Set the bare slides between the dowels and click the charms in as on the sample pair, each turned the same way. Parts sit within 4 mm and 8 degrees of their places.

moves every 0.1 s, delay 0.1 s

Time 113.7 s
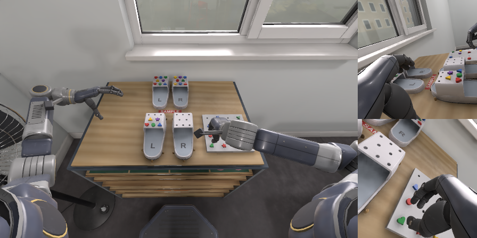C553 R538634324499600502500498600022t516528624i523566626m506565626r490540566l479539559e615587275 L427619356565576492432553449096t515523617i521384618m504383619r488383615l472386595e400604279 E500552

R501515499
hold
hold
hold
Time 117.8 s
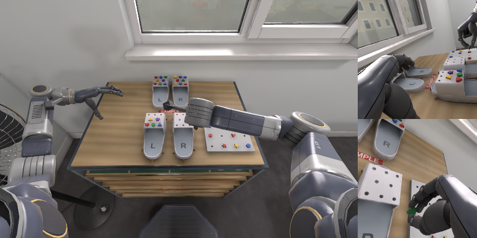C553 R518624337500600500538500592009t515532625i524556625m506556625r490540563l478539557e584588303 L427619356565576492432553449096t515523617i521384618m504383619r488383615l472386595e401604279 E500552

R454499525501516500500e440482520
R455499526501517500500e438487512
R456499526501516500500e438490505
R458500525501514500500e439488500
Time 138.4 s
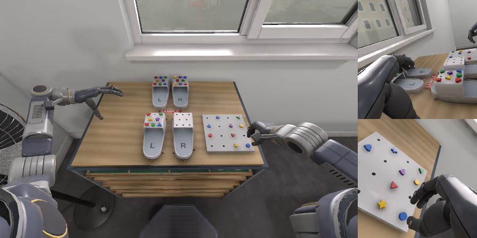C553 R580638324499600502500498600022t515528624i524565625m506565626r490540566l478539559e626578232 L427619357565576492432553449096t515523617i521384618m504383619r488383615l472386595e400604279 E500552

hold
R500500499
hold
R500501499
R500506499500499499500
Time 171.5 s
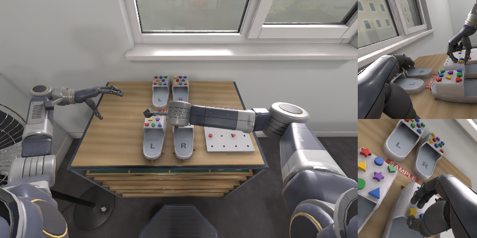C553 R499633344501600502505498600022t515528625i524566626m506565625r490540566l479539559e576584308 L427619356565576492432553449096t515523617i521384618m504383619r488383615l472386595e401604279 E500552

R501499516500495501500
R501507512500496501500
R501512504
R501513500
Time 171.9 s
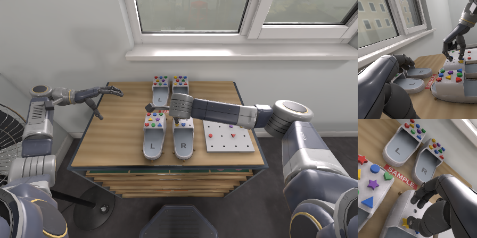C553 R499632349500600501500499600022t515528625i524566626m506565625r490540566l478539560e577583308 L427619356565576492432553449096t515523617i521384618m504383619r488383615l472386595e401604279 E500552

R502516499
R502517499
hold
hold
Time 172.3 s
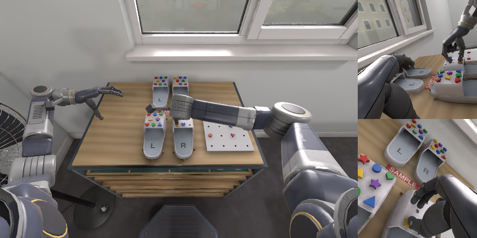C553 R498633350499600502499498600022t514529624i524566626m506565625r490540566l478539560e577584309 L427619357565576492432553449096t515523617i521384618m504383619r488383615l472386595e401604280 E500552

Rt502499501
R503515500
R503507499t503500501e501498501
R505497499501500499500
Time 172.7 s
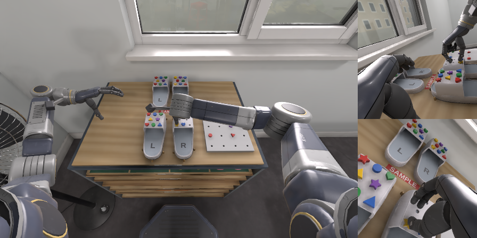C553 R498633350499600501499499600022t514528624i524566626m506565625r490540566l478539560e577584309 L427619357565576492432553449096t515523617i521384618m504383619r488383615l472386595e401604280 E500552

R514485498501497499500
R525475494502493500500
R538479490501489500500t499500500e545490481
R548491490501485500500e555494469
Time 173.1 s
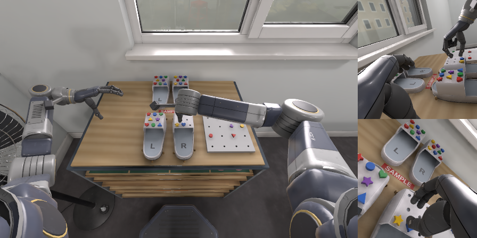C553 R504627348500600501494499600022t516528625i524566626m506565625r490540566l478539560e584580305 L427619356565576492432553449096t515523617i521384618m504383619r488383615l472386595e401604278 E500552

R552499491500484500500e556498460
R552502491500484500500e552498454
R552503490500483500500e546496450
R552503490500483500500e541495447
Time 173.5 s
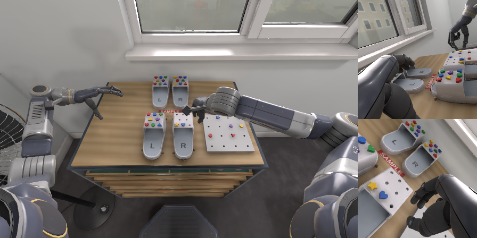C553 R525625344500600501472498596022t516528625i524566626m506565625r490540566l478539560e607578290 L427619356565576492432553449096t515523617i521384618m504383619r488383615l472386595e400604279 E500552

R552503490500484500500e533491449
R552503491500484500500
R552504491500483500500
R550508491500483500500
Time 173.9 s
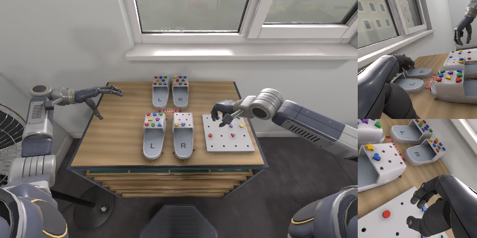C553 R547627340499600501449498586022t516528625i524566626m506565625r490540566l478539560e622575267 L427619356565576492432553449096t515523617i521384618m504383619r488383615l472386595e400604279 E500552

R541518492500484500500
R530528494500486500500
R516529497500490499500
R505525498e497511500
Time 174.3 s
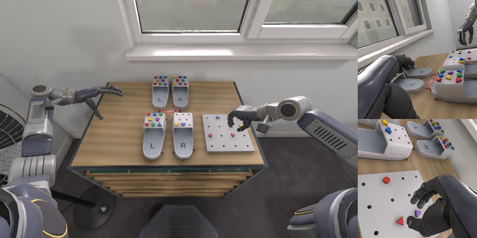C553 R565634338498600501431498572022t516528625i524566626m506565625r490540566l478539560e625580253 L427619356565576492432553449096t515523617i521384618m504383619r488383615l472386595e400604279 E500552

R500514499
R500504499
hold
hold
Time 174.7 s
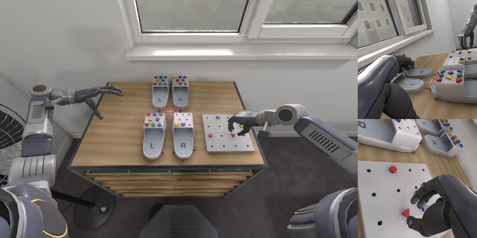C553 R567641337499600501428498570022t516528625i524566626m506565625r490540566l478539560e624583252 L427618356565576492432553449096t515523617i521384618m504383619r488383615l472386595e400604279 E500552

hold
hold
R499499499
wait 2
R500500499
hold
R500501499
R500506499
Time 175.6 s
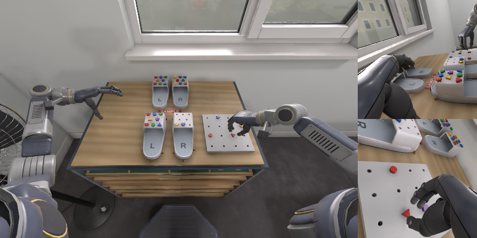C553 R567641337499600501428498570022t516528625i524566626m506565625r490540566l478539560e624583252 L427618356565576492432553449096t515523617i521384618m504383619r488383615l472386595e400604279 E500552

R500511499
R499512500
R499510500499501500500
R500508499
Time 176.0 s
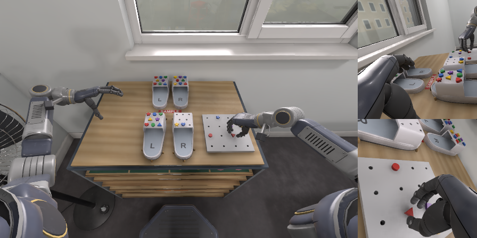C553 R566645337499600501428498570022t516528625i524566626m506565625r490540566l478539560e623585252 L427618356565576492432553449096t515523617i521384618m504383619r488383615l472386595e400604279 E500552

R500506499500500500500
hold
hold
hold
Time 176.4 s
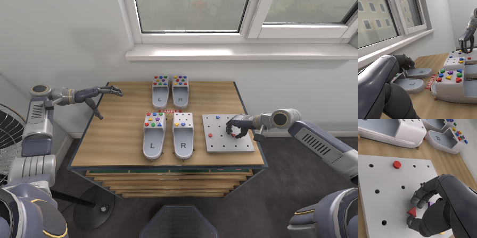C553 R566647338499600501429499570022t515528625i524566626m506565625r490540566l478539560e623586253 L427618356565576492432553449096t515523617i521384618m504383619r488383615l472386595e400604279 E500552

Rt499505500i500495500m500496500
Rt499506500i500494500m500495500
Ri500494500
Rt500508499i500494500m500495500
Rt500508499i500494500m500495500
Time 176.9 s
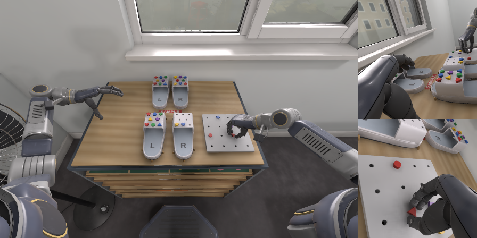C553 R566647338499600500429499570015t515530625i524560626m506561625r490540566l478539560e623586253 L427619357565576492432553449096t515523617i521384618m504383619r488383615l472386595e400604279 E500552

Rt500508499i500494500m500495500
Rt500507499i500493499m500495500
Rt500502499i500498499m500495500
Rt500503499i500498499m500497500
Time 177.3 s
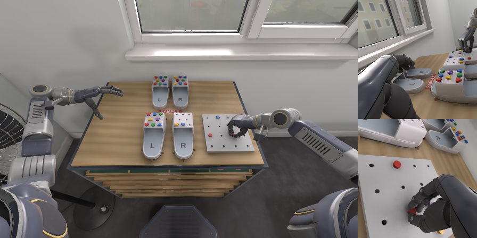C553 R566647338499600500429499570006t515534625i524555626m506556626r490540566l478539560e623586253 L427619357565576492432553449096t515523617i521384618m504383619r488383615l472386595e400604279 E500552

Rt500507498i499497499m500499499r500500499l500500499
Rr500500498l500500498
R500498499r500500497l501500497
R500494499
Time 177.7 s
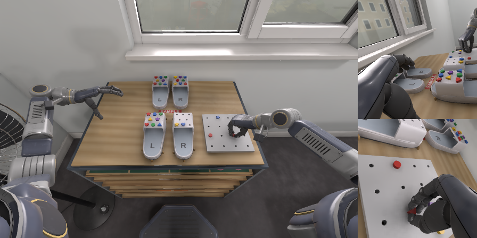C553 R566647338499600500429499570005t515534625i524554626m506555626r490540565l478539559e623586253 L427618357565576492432553449096t515523617i521384618m504383619r488383615l472386595e400604279 E500552

R500494499
hold
hold
hold
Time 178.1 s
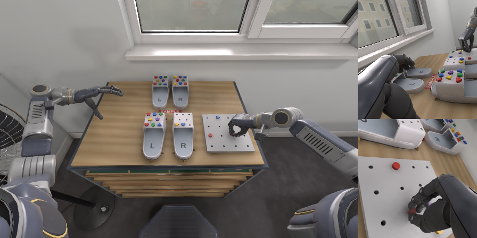C553 R566645337499600500429499570005t514535625i524554626m506555626r490540563l479539557e623585252 L427618356565576492432553449096t515523617i521384618m504383619r488383615l472386595e400604279 E500552

R500494499
R500488499
R500481499500501500500e503488502
R499476499500503500500e504484503
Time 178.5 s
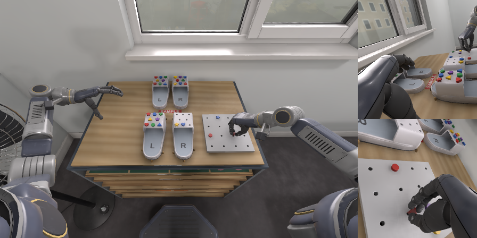C553 R566643337499600501428499570005t514535625i524554626m506555626r490540563l479539557e624584252 L427618356565576492432553449096t515523617i521384618m504383619r488383615l472386595e400604279 E500552

R495469500500509500500e505480503
R490465501500514500500e505478505
R479470502500516500500e502479514
R468479503500517500500e497484526
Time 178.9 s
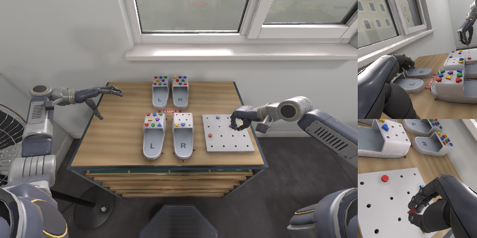C553 R564631338499600501438499578005t514535625i524554626m506555626r490540563l479539557e626576253 L427619356565576492432553449096t515523617i521384618m504383619r488383615l472386595e400604279 E500552

R462489504500517500500e492492534
R459496504500518500500e487500540
R458499504500518501500e481506544
R458498504501518501500
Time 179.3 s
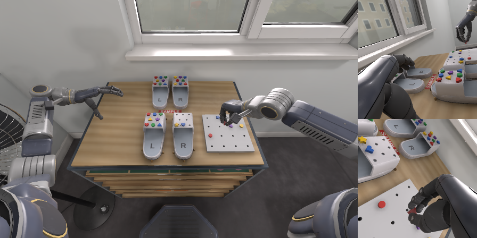C553 R549625340500600501459499591005t514535625i524554626m506555626r490540563l479539557e623572267 L427619356565576492432553449096t515523617i521384618m504383619r488383615l472386595e400604279 E500552

R459498504501518500500
R459499504500517500500t502505499i499496499r500501499l500501499
R459500504500517500500e459505546
R461500503500516500500e457502541
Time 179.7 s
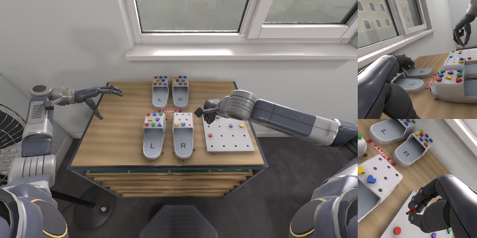C553 R531624342500600501484499599005t515535625i524554626m506555626r490540563l479539557e610576287 L427619356565576492432553449096t515523617i521384618m504383619r488383615l472386595e400604279 E500552

R467501502500510500500e464502530
R475503502e473503519
R484506501e484504510
R492508500e492505504
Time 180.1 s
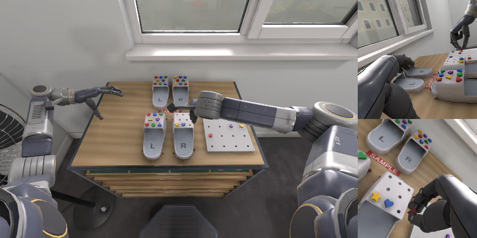C553 R517625343500600501499499600005t515535625i524554626m506555626r490541562l479540556e595577301 L427619356565576492432553449096t515523617i521384618m504383619r488383615l472386595e401604279 E500552

R497506499e497503501
hold
hold
hold
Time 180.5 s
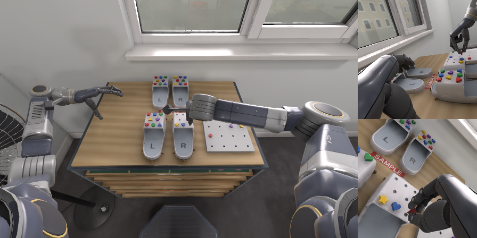C553 R514628344500600501499499600005t515535625i524554626m506555626r490541562l479540556e592578302 L427619356565576492432553449096t515523617i521384618m504383619r488383615l472386595e401604279 E500552

hold
hold
R502499499
hold
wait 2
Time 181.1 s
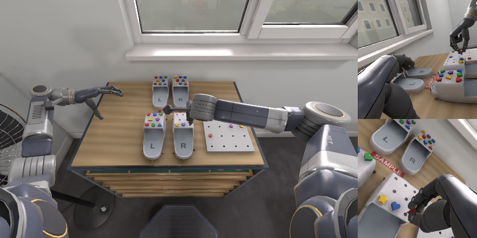C553 R514628344500600501499499600005t515535625i524554626m506555626r490541562l479540556e592578302 L427619356565576492432553449096t515523617i521384618m504383619r488383615l472386595e401604279 E500552

R500505499
R500510499
R501510499500501500500
R501508499
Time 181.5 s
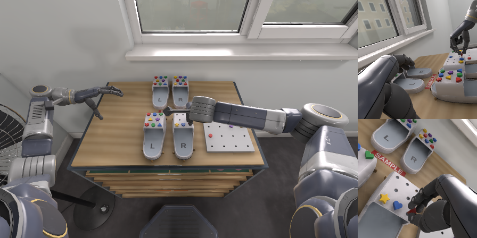C553 R514630344500600501499499600005t515535625i524554626m506555626r490541562l479540556e592580302 L427619356565576492432553449096t515523617i521384618m504383619r488383615l472386595e401604279 E500552

R501507500
R501506500
R501503499
hold
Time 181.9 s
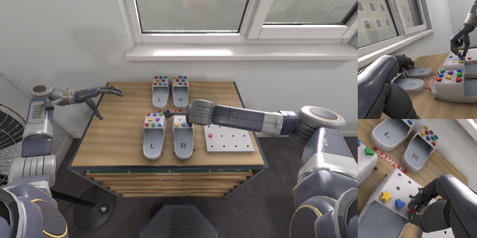C553 R514633344500600501500499600005t515535625i524554626m506555626r490541562l479540556e592581301 L427619356565576492432553449096t515523617i521384618m504383619r488383615l472386595e401604279 E500552

hold
Rt500503499i499498499
Rt500499500i500499500m500499500
Rt500498500i500502500m500502500
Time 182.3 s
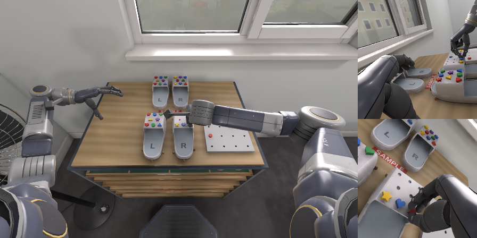C553 R514633344500600501500499600005t515535625i524554626m506555626r490541562l479540556e592582301 L427619356565576492432553449096t515523617i521384618m504383619r488383615l472386595e401604279 E500552

Rt500497500i500503500m500503500
Rt500497500i500504500m500505500
Rt500493500i500512500m500509500r500500501l500500501
Rt500495500i499510500m500508500r500500502l500500502
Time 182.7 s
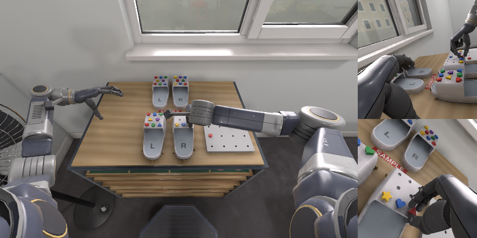C553 R514633344500600501500499600012t515531625i524557626m506559626r490541562l479540556e592582301 L427619356565576492432553449096t515523617i521384618m504383619r488383615l472386595e401604279 E500552

Rt500497499i499507499
Rt500500499m500502500r500500502
Rr500500502l500500501
hold
Ri500499500r500499501l500499501
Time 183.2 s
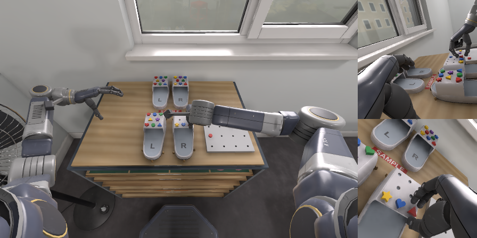C553 R514633344500600501500499600023t515528624i523566625m506566626r490541565l478540558e592582301 L427619356565576492432553449096t515523617i521384618m504383619r488383615l472386595e401604279 E500552

Rr500499501
hold
Rl501500501
R500496499
R500490499
R500489505
R501495515e499494503
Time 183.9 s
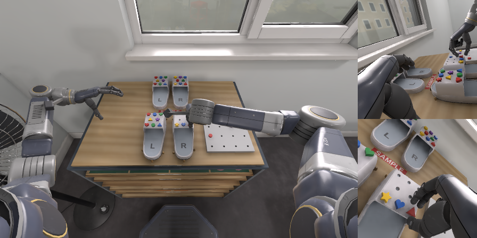C553 R514632344500600501500499600022t515528624i523565625m506566626r490540566l479539560e592581301 L427619356565576492432553449096t515523617i521384618m504383619r488383615l472386595e401604279 E500552

R501503516501500501500e498498502
R500510508e498504500
R500513501
R501514498
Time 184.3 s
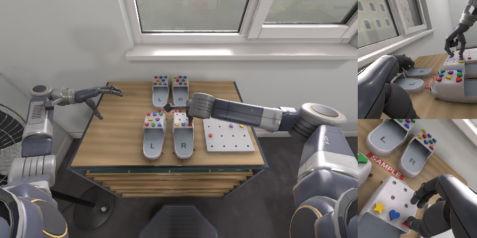C553 R514632349499600502500498600022t515528624i523565625m506566626r490540566l479539560e591580302 L427619356565576492432553449096t515523617i521384618m504383619r488383615l472386595e401604279 E500552

R502516498
R502516500t502500501
Rt502499502
Rt502499502
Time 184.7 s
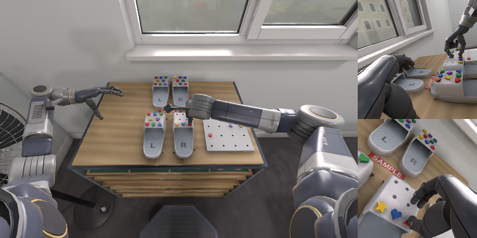C553 R513633350499600502500498600021t514529623i523565625m506566626r490540566l479539560e591581303 L427619357565576492432553449096t515523617i521384618m504383619r488383615l472386595e401604281 E500552

Rt503499502
R503512499t503499502
R503504499
R506494497t503499502
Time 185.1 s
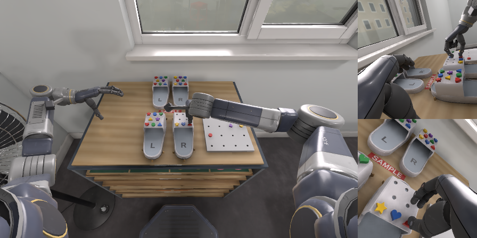C553 R514632350499600501500499600022t514529624i523565625m506566626r490540566l479539560e591581303 L427619357565576492432553449096t515523617i521384618m504383619r488383615l472386595e401604280 E500552

R512483493e509488497
R522478488t500499500
R534486482t499500499
R541499479
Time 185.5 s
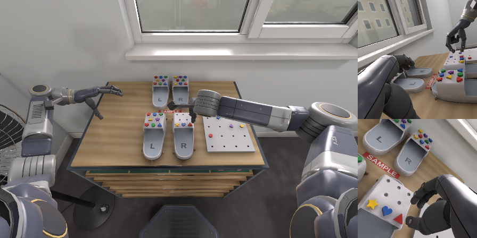C553 R519627347500600501500499600023t517528626i523565625m506566626r490540566l479539560e596577299 L427619356565576492432553449096t515523617i521384618m504383619r488383615l472386595e401604278 E500552

R542509479t499501499e534503465
R536518483e528506466
R526526488e519510472
R515529492t499500500
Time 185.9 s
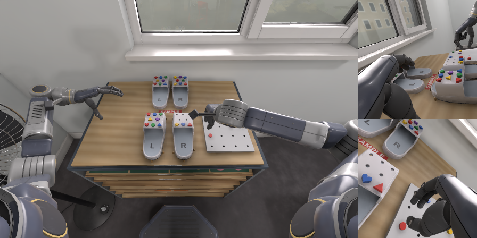C553 R535630339499600502500498600022t516528625i523565625m506566626r490540566l479539560e611579285 L427619356565576492432553449096t515523617i521384618m504383619r488383615l472386595e400604279 E500552

R506525496
R501517499
R500508500
hold
